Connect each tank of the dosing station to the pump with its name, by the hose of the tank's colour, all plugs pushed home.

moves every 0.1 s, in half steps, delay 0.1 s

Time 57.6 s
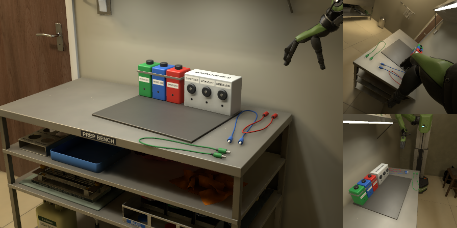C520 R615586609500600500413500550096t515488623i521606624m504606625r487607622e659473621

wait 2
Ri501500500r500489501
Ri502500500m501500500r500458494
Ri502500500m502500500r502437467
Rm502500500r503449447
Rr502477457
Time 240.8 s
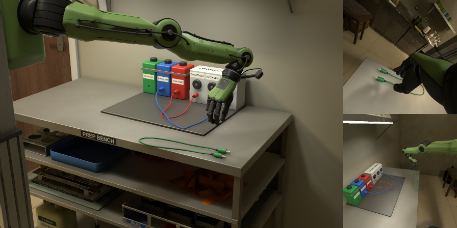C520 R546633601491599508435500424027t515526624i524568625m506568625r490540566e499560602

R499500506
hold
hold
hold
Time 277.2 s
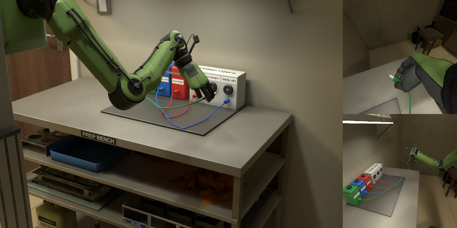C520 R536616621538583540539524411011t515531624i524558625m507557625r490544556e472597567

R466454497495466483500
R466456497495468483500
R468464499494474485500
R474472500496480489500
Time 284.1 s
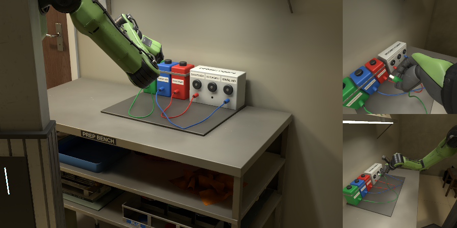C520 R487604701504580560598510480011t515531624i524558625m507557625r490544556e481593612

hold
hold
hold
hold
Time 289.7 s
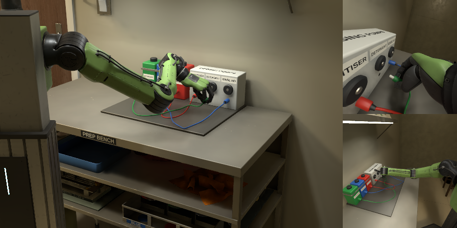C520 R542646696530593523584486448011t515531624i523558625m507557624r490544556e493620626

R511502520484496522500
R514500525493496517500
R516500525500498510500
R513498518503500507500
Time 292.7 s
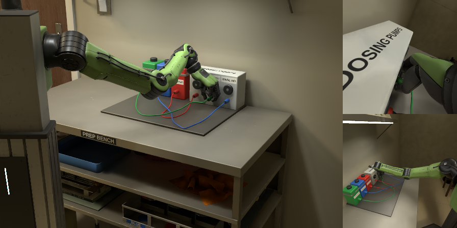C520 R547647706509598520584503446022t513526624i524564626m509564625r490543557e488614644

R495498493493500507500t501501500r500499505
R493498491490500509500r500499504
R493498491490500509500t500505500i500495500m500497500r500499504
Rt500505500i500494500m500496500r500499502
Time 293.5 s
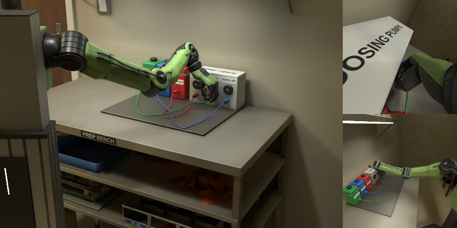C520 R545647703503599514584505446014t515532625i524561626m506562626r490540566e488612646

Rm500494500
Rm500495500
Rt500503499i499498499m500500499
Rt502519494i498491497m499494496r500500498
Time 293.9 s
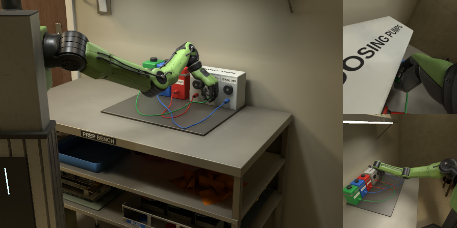C520 R546647703503599514584505446013t515530625i524560626m507555626r490540566e488612646

R500500502500498500500t504534486i497483494m499487492r500500497
R503500505500496500500t505537482i497481492m499483490
R507500507500492500500t504534484m498484491r500500497
R508498511502494502500t506538480i496479491m498482490r500500497
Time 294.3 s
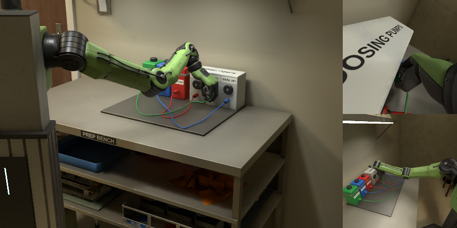C520 R546647703502599513585505447008t515534624i524559625m506555625r490540564e488612646

R510498514t507542476i495477489m499479488
R511498518506498503500t508546472i495475488m496477486r500500497
R511500520506498503500t509547471i494475488
R507500519506498503500m498476486r500501497
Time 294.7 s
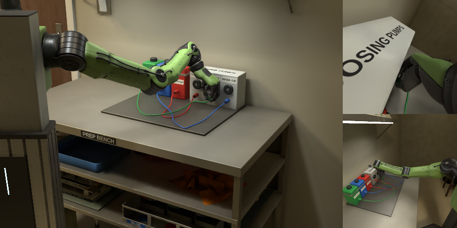C520 R547647704500599513586507449008t513534624i525558625m507555625r490540561e488611647

R505500519i496474488
R504500523506498503500
R504502523505498505500t511547471m499475485r500501498
R504504525505498505500i496473486
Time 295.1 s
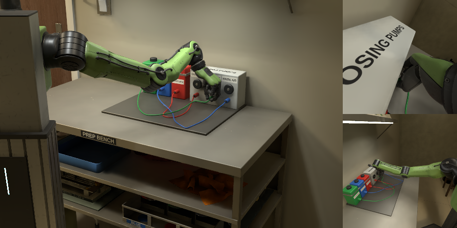C520 R548647705497599515585510449007t511534623i522558626m505556625r490541557e488609649

R504504527506498503500
R502502527506498503500
R500500526506498501500
hold
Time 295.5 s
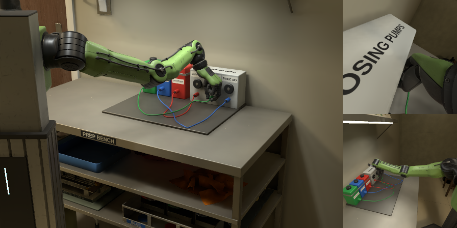C520 R548647707494598517585514449007t511534623i523558626m505556625r490542556e487606652

R500498526
R500498524504496499500
hold
hold
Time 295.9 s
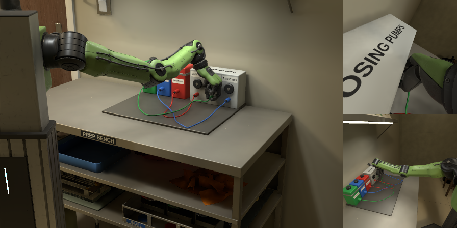C520 R548646707493598517584515448007t511535623i523558626m505556625r490542556e487605652

R500502526506496499500
R501506529506496501500
R499504530
R496502526
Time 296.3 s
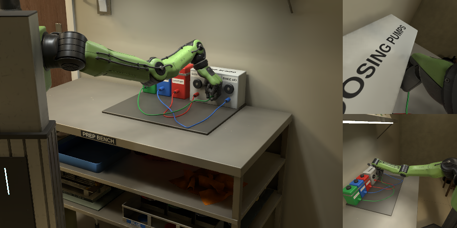C520 R548647708492598518584516449007t512534624i523558626m505555625r490542556e487605653

R496500524
R498498524
R500498522
R503500521
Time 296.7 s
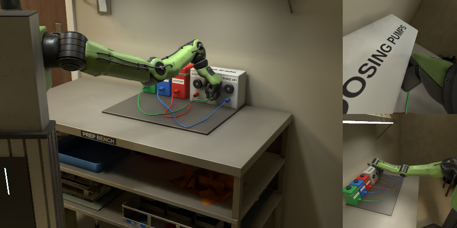C520 R548646708492598518584516449007t512535624i523559626m505556625r490542556e487605653

hold
R500502522
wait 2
R499502516503498496500t509543476i496476489m500478487r500501501
R500502510501498492500t505522491i499493496m500495495r500499504
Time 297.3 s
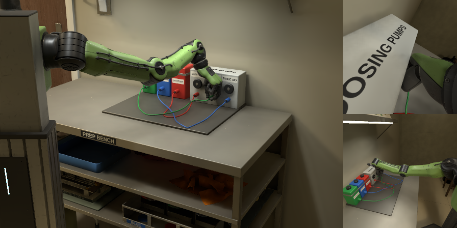C520 R548646708492598518584516449007t512534624i523559626m505555625r490542556e487604653

R501502504499496492500t503492500i500512500m501516500r500498508
R502502498499496492500t503481501i501517500m501519500r500499507
R503502496499498496500t503477501i500519500m502523501r500499506
R503502494t501484500i500512499m501513500
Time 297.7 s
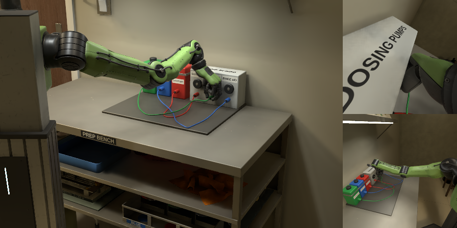C520 R548646708496598517586512450016t514533623i523565625m505563625r490541562e487607651

R501498496500500500500t500495500i500504500m500505500
R500494498
R494476489498504498500t500501500i500499500m500499500
R487454478497508495500t500501500m500499500
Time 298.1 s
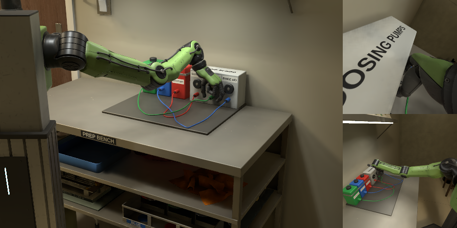C520 R549647707497599516586511450050t515514624i524579626m506579625r490540566e488608650

R481452465498514488500
R476462460499516480500
R472478473497500479500
R473488490492482485500
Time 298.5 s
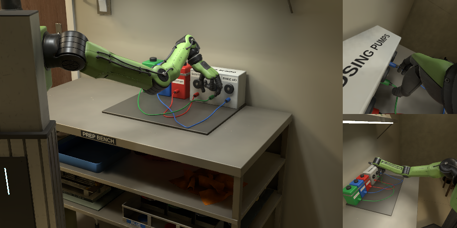C520 R546639702505599515582504443049t515515624i524578625m506579625r490540566e490611644

R475494504489470492500
R476496510486466498500
R473496514484464499500
R469494513484464499500
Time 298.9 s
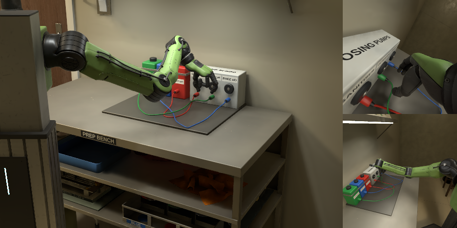C520 R541636700513599510590493458049t515515624i524578625m506579625r490540566e491615638

R468494513484464499500
R468494513486466500500
R466496513486466498500
R464498512486466498500
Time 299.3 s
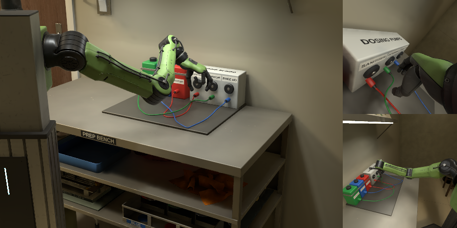C520 R534635702512599502598488484048t515515624i524578625m506579625r490540566e490617637

R464498512484466497500
R464500512484466497500
R464504512484464497500
R464506512487464496500
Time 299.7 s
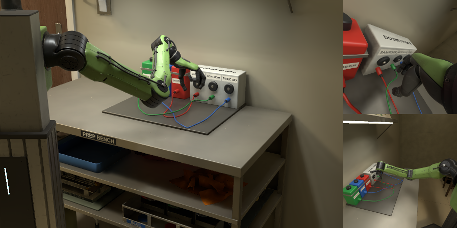C520 R528634704514599495599486507048t515515624i524578625m506579625r490540566e489620636

R466506513487466496500
R466508513487466496500
R466510513487466496500
R468512513489468494500
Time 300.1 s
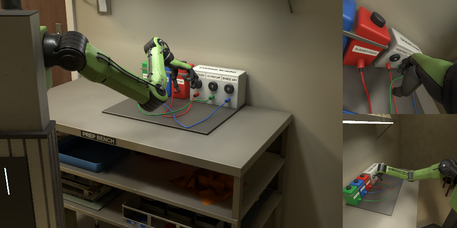C520 R520636706520597488592485537048t515515624i524578625m506579625r490540566e487623635

R472512510491472494500
R478510509492478497500
R487504506
R493502503498496500500
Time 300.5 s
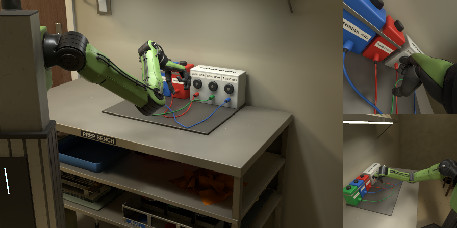C520 R514638708526595486581486556048t515515624i524578625m506579625r490540566e485626634

R498500500
hold
hold
R500494500
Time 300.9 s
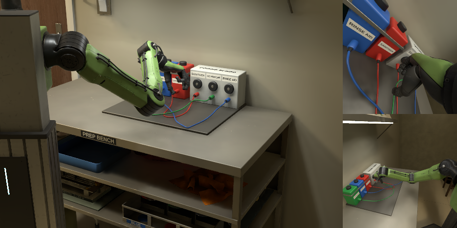C520 R513638708527595486580486558048t515515624i524578625m506579625r490540566e485626634

R500484500e500484500
R500472500e500470498
R500462500e500460498
R500454500e500456500
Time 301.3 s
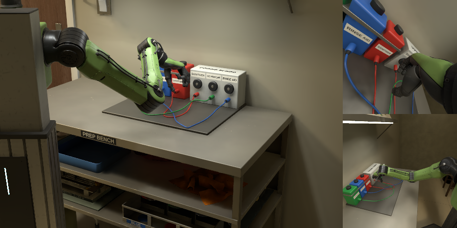C520 R513634709527595486580486558048t515515624i524578625m506579625r490540566e485623634

R500444500e501452504
R500446500e502454502
R500454500e500456500
R500454500e500456500
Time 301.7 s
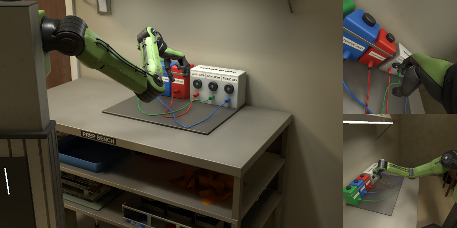C520 R513623709527595486580486558048t515515624i524578625m506579625r490540566e485613634

R500454500e500456500
R498458500e500458498
R498458500e500458498
R500458500e500458498
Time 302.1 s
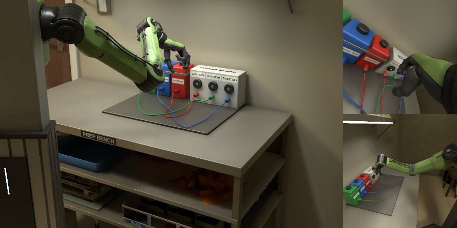C520 R513614709527595486580486558048t515515624i524578625m506579625r490540566e485604634

R500456500e500456500
R500456500e500456498
R500454500e500456500
R500456500e500458498
